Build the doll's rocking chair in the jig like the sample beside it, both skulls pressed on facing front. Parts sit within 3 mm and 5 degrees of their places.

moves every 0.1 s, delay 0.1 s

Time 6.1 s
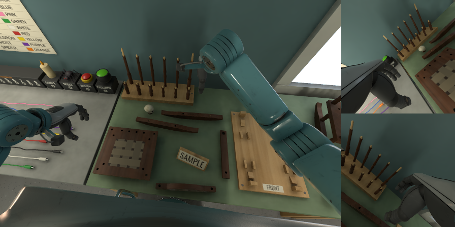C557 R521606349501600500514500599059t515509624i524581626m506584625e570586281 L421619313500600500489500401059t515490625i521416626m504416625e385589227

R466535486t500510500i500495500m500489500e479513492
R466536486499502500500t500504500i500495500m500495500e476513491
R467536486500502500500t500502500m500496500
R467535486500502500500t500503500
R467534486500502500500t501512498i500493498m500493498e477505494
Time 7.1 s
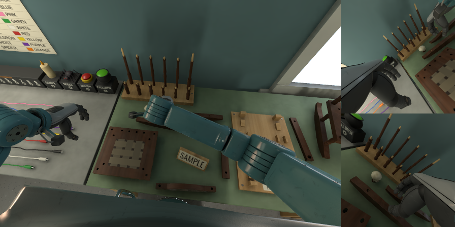C557 R491640336500600500521500598034t515522624i524571625m506571625e551591278 L421619313500600500489500401059t515490625i521416626m504416625e385589227

R500506500e501499501
hold
R500500500
hold
R500501500
R500510500e500498501
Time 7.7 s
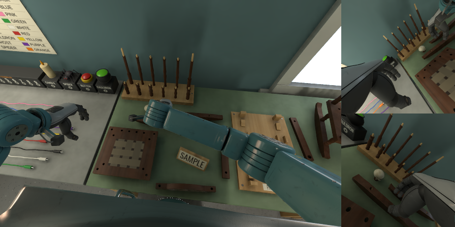C557 R491642336500600500521500598034t515522625i524571625m506571625e551590278 L421619313500600500489500401059t515490625i521416626m504416625e385589227

R500519500e499496503
R501522501e498496504
R500521500e498497503
R500516500e497498502
R500511500
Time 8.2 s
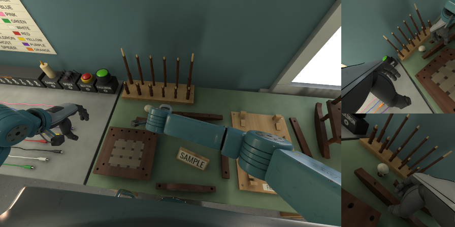C557 R491653336500600500521500598034t515522625i524571625m506571625e550589280 L421619313500600500489500401059t515490625i521416626m504416625e385589227

R500506500
hold
hold
Rt500504500i500497500m500497500
Rt500507500i500495500m500495500
Ri500495500
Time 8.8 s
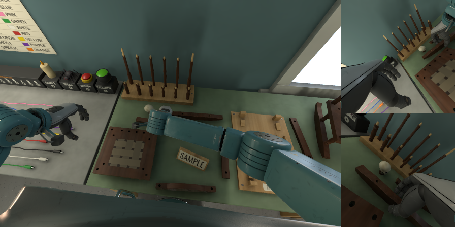C557 R491654336500600500521500598029t515525625i524569625m506568625e550589279 L421619313500600500489500401059t515490625i521416626m504416625e385589227

Rt500506500i500495500m500495500
Rt500505500i500495500m500495500
Rt500505500i500495500m500495500
Rt500505500i500495500m500495500
Rt500503499i500499499m500499499
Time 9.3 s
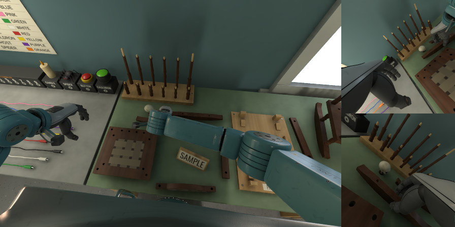C557 R491654336500600500521500598017t515530625i524562626m506562626e550589279 L421619313500600500489500401059t515490625i521416626m504416625e385589227

Rt501507498i500498499m500498499
Rt501511496i499496498m500496497
Rt501511497
Rt501511497i499494499m500494498
hold
hold
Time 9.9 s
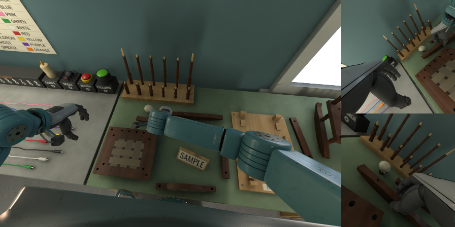C557 R491654336500600500521500598016t515532624i524563626m506562625e550589279 L421619313500600500489500401059t515490625i521416626m504416625e385589227

hold
R500492500
R500484500
R502480500500498500500e510492508
R505480499500495500500e517491509
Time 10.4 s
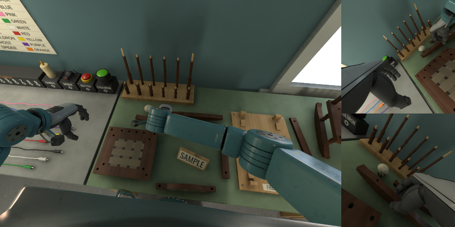C557 R491649336500600500520500598016t515532625i524562626m506562625e552588281 L421619313500600500489500401059t515490625i521416626m504416625e385589227

R513481497500491500500e528493507
R521483495499487500500e539495504
R529486493499484501500e547494501
R533489491499483501500e552492497
R534491490500483501500e551489494
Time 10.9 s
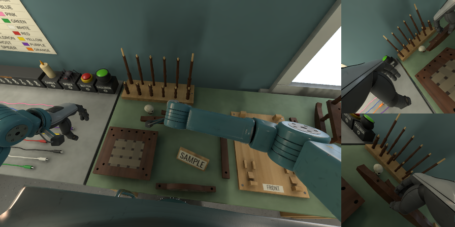C557 R503640333499600499496501600016t515532624i524562626m506562626e573584283 L421619313500600500489500401059t515490625i521416626m504416625e385589227

R533492490500482501500
R532493490499482501500
R531494489499482501500
R531494490499482501500
R531494490500483501500
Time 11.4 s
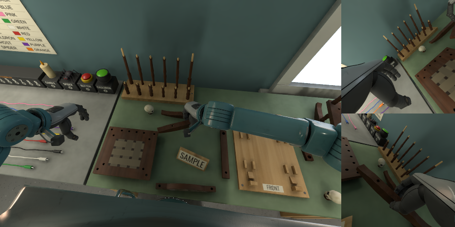C557 R520637327498600498463501593016t515532624i524562626m506562626e597576277 L421619313500600500489500401059t515490625i521416626m504416625e385589227

R531494490500483500500
R532495489500482500500e532474487
R532496490499482500500
R533497490499482500500
R532499490499482500500
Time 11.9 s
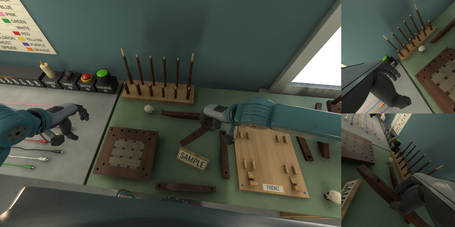C557 R535635322498600498438500578016t515532624i524562626m506562626e611566271 L421619313500600500489500401059t515490625i521416626m504416625e385589227

R532500489500482500500
R532501490500482500500
R532503490500482500500
R532504490501482500500
R532505489501482500500
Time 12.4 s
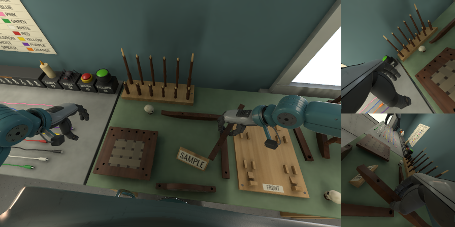C557 R554636316498600498414500551016t515532624i524562626m506562626e621554262 L421619313500600500489500401059t515490625i521416626m504416625e385589227

R532505489501482499500
R532506489501481499500
R532508489501481499500
R530511489501483499500
R522513492501486499500
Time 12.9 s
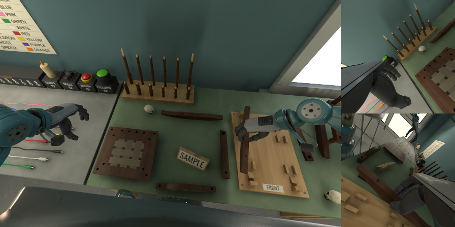C557 R570639311500600499403500524016t515532624i524562626m506562626e624555256 L421619313500600500489500401059t515490625i521416626m504416625e385589227

R513513496500490500500
R506511498500494500500
R502509499500497499500
R501505500
hold
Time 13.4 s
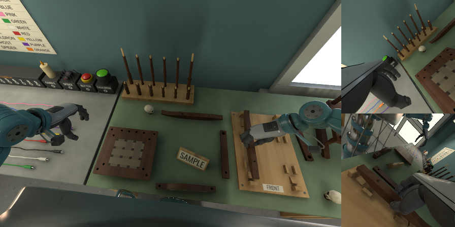C557 R575645310501600500401501511016t515532624i524562626m506562626e623558256 L421619313500600500489500401059t515490625i521416626m504416625e385589227

hold
hold
R500503499499499501500
R500506497498498502500
R500507498498499502500
R499506500
